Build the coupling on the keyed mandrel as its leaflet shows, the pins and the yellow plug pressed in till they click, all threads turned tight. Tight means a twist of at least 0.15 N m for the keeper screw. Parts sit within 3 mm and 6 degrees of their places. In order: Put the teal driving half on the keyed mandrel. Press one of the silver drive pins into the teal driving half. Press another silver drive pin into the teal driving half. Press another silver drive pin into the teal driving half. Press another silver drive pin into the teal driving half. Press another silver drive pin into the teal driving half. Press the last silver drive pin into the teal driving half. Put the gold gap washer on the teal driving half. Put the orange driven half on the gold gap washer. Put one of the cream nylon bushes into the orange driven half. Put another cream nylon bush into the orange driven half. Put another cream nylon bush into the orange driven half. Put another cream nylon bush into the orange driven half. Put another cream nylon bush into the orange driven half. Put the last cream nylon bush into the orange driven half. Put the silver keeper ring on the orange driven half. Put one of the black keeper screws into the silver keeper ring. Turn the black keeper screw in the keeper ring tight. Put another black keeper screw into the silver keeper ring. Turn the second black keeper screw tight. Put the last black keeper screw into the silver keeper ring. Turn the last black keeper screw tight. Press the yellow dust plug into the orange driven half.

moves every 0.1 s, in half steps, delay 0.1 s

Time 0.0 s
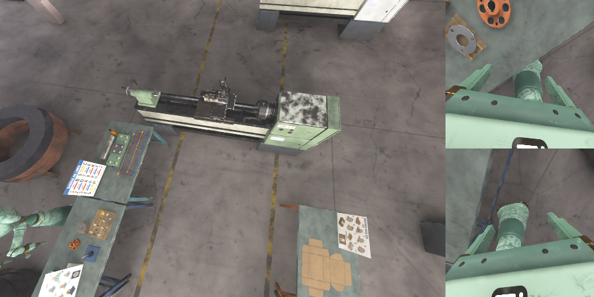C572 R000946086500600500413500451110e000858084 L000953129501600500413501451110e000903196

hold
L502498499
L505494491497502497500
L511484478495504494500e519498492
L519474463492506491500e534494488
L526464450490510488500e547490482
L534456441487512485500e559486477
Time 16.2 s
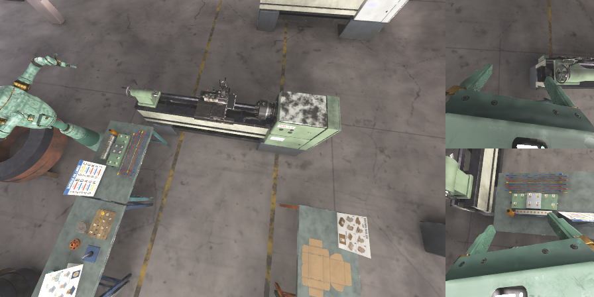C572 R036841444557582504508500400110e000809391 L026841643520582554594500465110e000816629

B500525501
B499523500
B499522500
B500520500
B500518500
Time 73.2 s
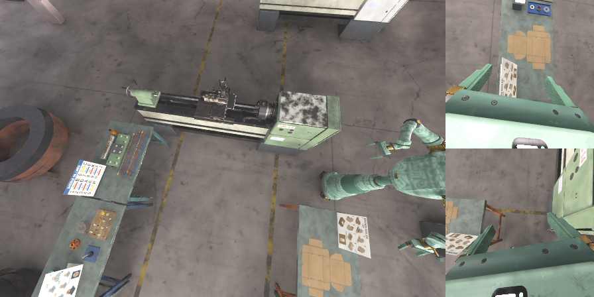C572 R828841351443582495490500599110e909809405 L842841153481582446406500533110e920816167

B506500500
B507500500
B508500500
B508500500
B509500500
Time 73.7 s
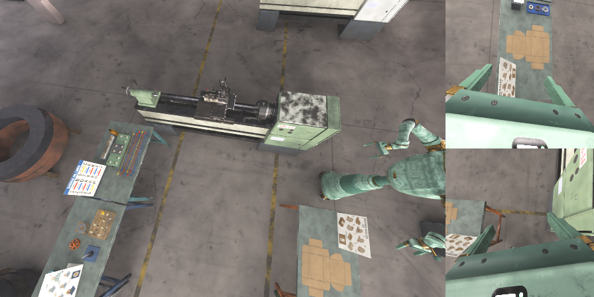C572 R824841352443582495490500599110e906809405 L839841154481582446406500533110e917816167

B509500500
B510500500
B511500500
B512500500
B512500500
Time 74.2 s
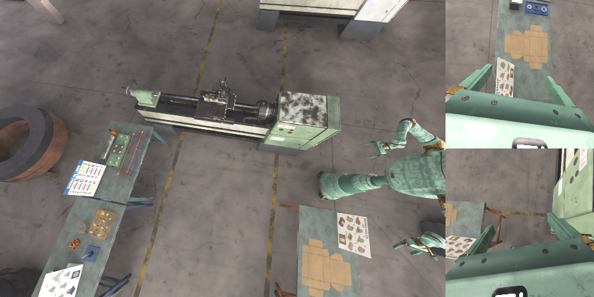C572 R819841353443582495490500599110e901809406 L834841155481582446406500533110e912816168

B513500500
B514500500
B514500500
B515500500
B516500500
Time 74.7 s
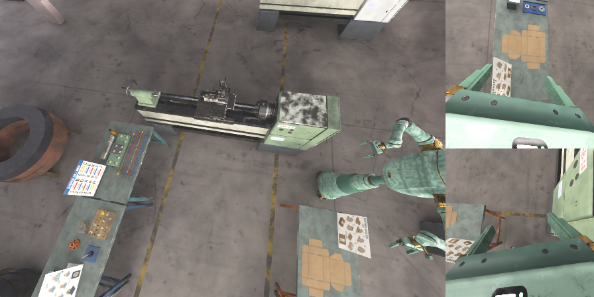C572 R812841354443582495490500599110e894809407 L826841156481582446406500533110e905816169

B516500500
B517500500
B518500500
B518500500
B518500500
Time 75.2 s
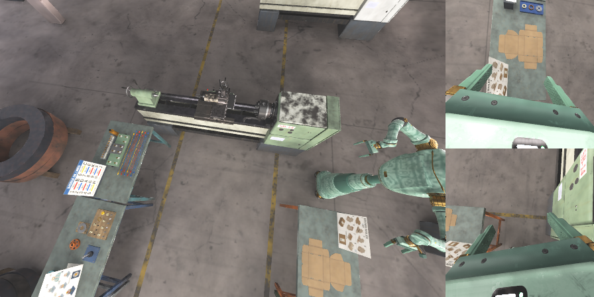C572 R803841355443582495490500599110e885809409 L817841158481582446406500533110e896816171

B519500500
B520500500
B520500500
B521500500
B522500500
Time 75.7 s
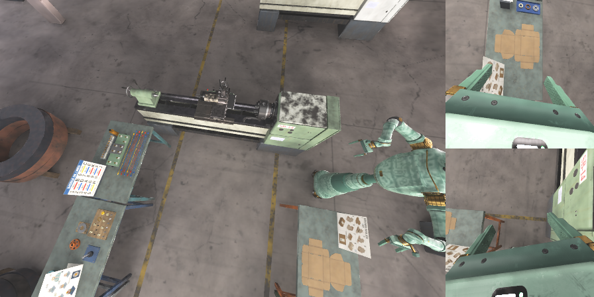C572 R792841357443582495490500599110e875809410 L807841159481582446406500533110e885816172

B522500500
B522499500
B523499500
B524500500
B524500500
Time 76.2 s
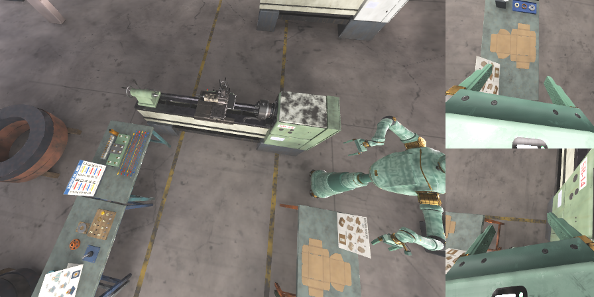C572 R781841359443582495490500599110e863809413 L795841161481582446406500533110e874816174

B524500500
B525500500
B526500500
B526500500
B526500500
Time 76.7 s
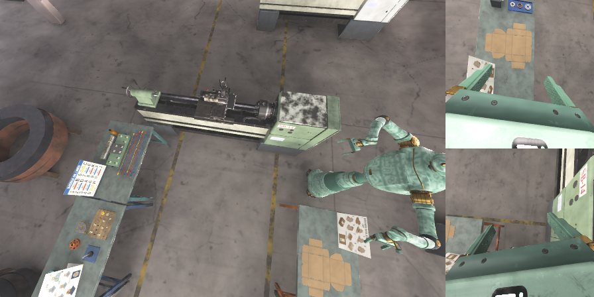C572 R766841362443582495490500599110e847809415 L780841164481582446406500533110e858816177

B526500500
B527500500
B528500500
B528500500
B528500500
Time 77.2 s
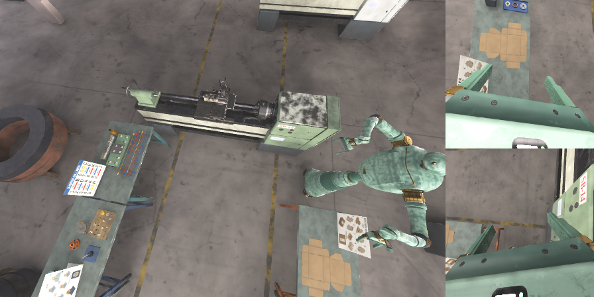C572 R751841364443582495490500599110e832809417 L766841166481582446406500533110e843816179

B528500500
B528500500
B529500500
B530500500
B530500500
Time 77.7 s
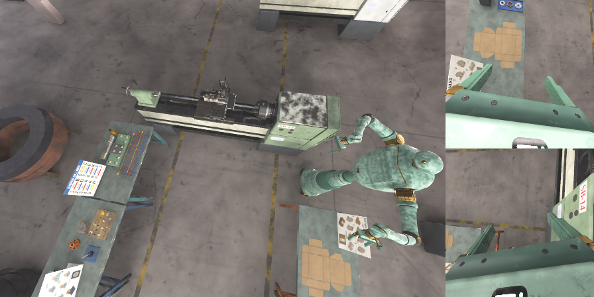C572 R738841366443582495490500599110e820809419 L752841168481582446406500533110e831816181

B529500500
B530500500
B530500500
B530500500
B531500500
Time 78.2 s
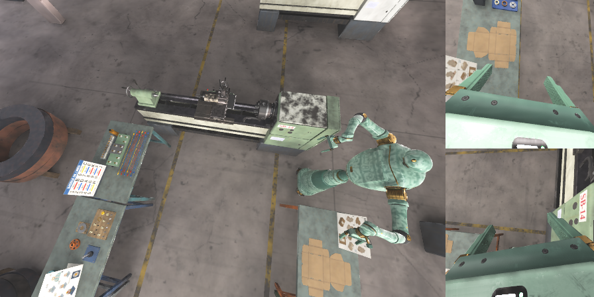C572 R720841369443582495490500599110e801809422 L734841171481582446406500533110e812816184

B531500500
B531499500
B531499500
B531500500
B531500500
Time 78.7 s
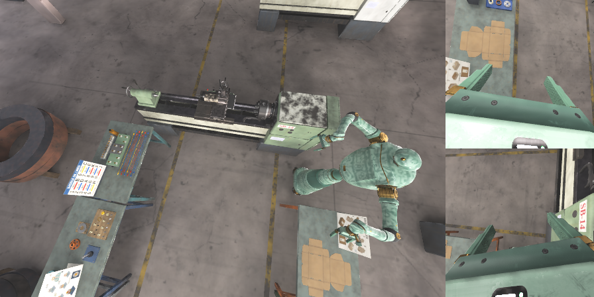C572 R705841372443582495490500599110e788809425 L719841174481582446406500533110e798816187

B531500500
B531500500
B532500500
B532500500
B531500500
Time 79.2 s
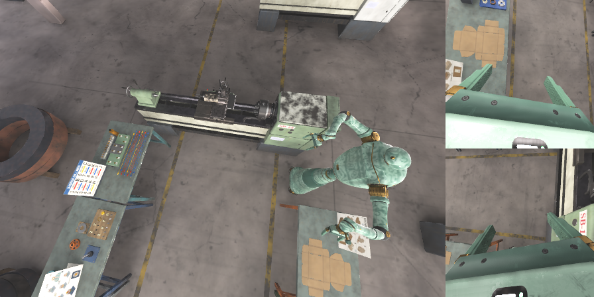C572 R688841374443582495490500599110e771809428 L702841176481582446406500533110e782816189

B531500500
B532500500
B532500500
B531500500
B531500500
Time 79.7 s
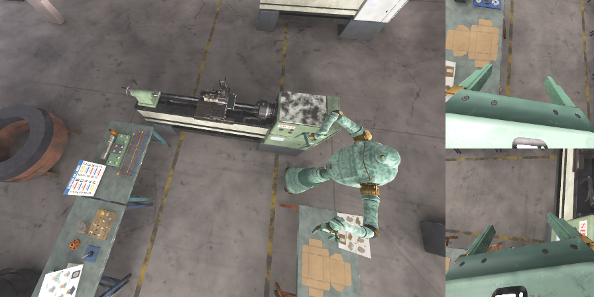C572 R671841377443582495490500599110e754809430 L686841179481582446406500533110e765816192

B531500500
B531500500
B531500500
B531500500
B531500500
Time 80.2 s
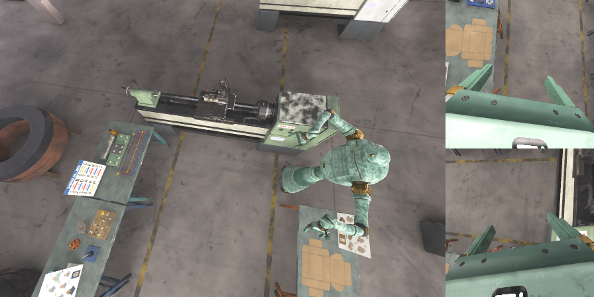C572 R655841380443582495490500599110e737809433 L669841182481582446406500533110e748816195

B531500500
B530500500
B530500500
B530500500
B529499500
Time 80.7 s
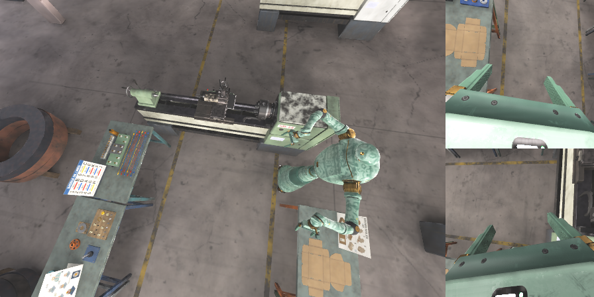C572 R638841382443582495490500599110e721809436 L653841185481582446406500533110e732816197

B529499500
B529500500
B529500500
B529500500
B529500500
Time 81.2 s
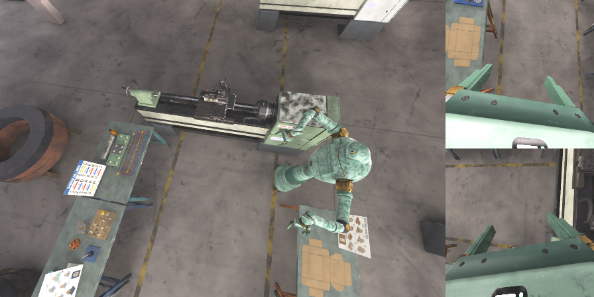C572 R623841385443582495490500599110e706809438 L637841187481582446406500533110e716816200

B528500500
B527500500
B527500500
B527500500
B526500500
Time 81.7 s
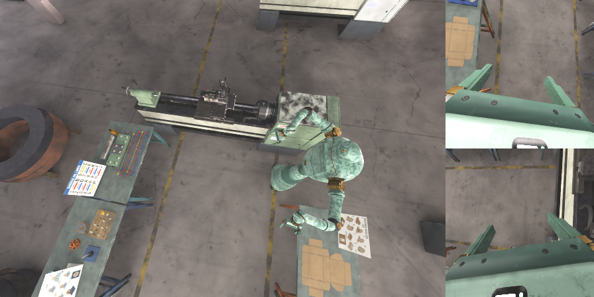C572 R608841388443582495490500599110e691809441 L622841190481582446406500533110e701816203

B526500500
B526500500
B525500500
B525500500
B524500500
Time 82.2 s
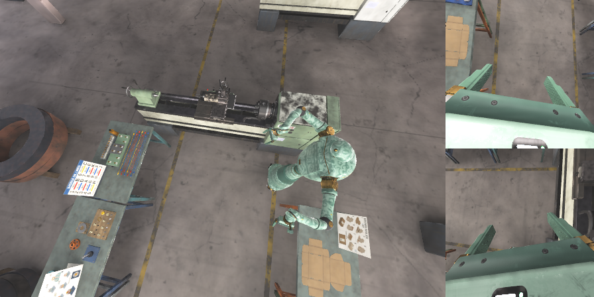C572 R594841390443582495490500599110e677809443 L609841192481582446406500533110e688816205

B524500500
B523500500
B523500500
B522500500
B522500500
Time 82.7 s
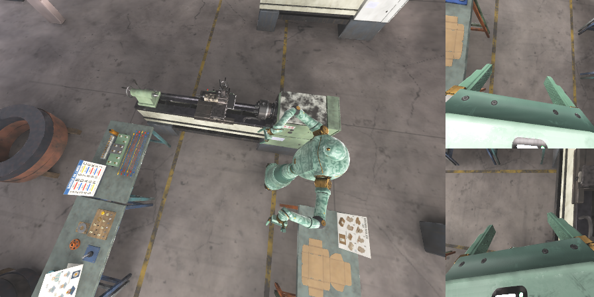C572 R582841392443582495490500599110e664809445 L596841194481582446406500533110e675816207

B521500500
B520500500
B520500500
B520500500
B519500500
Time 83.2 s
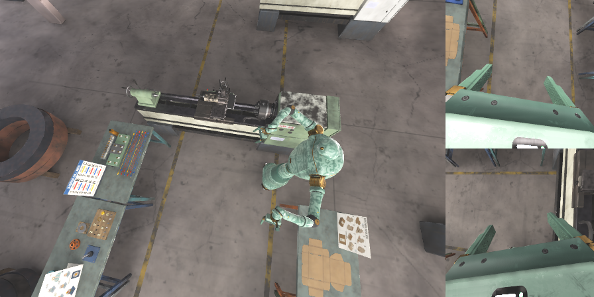C572 R571841393443582495490500599110e653809447 L585841196481582446406500533110e664816209

B518500500
B518500500
B518500500
B517500500
B516500500
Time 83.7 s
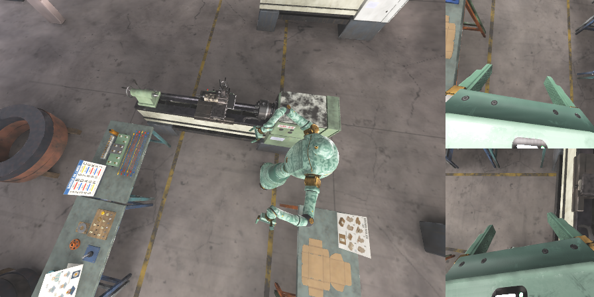C572 R561841395443582495490500599110e643809448 L575841197481582446406500533110e654816210

B515499500
B514499500
B514500500
B513500500
B513500500
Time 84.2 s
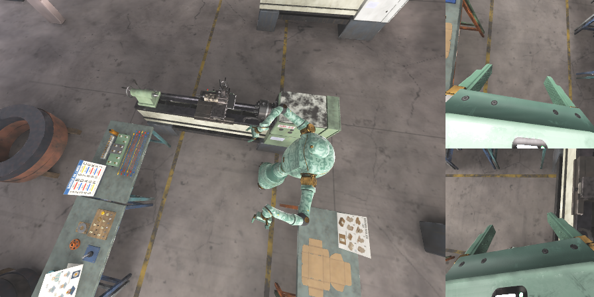C572 R553841397443582494490500599110e635809450 L568841199481582446406500533110e646816212

B512500500
B511500500
B511500500
B510500500
B509500500
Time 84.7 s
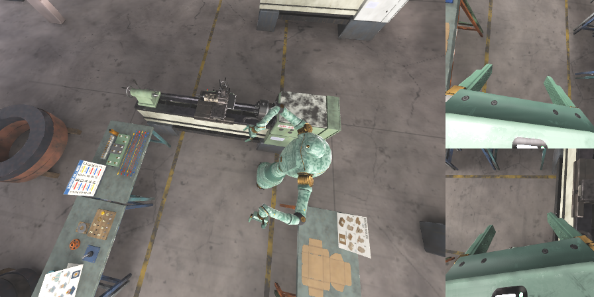C572 R547841398443582495490500599110e629809451 L561841200481582446406500533110e639816213

B509500500
B508500500
B507500500
B506500500
B506500500
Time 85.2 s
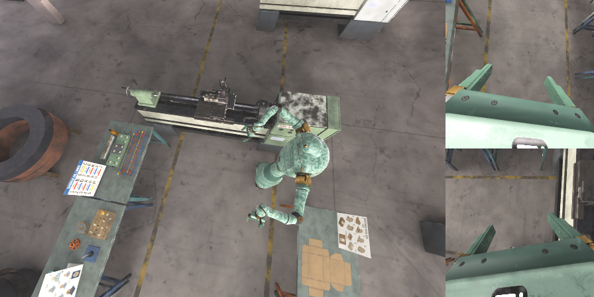C572 R543841398443582495490500599110e624809452 L557841200481582446406500533110e635816214

B505500500
B504500500
B503500500
B503500500
hold
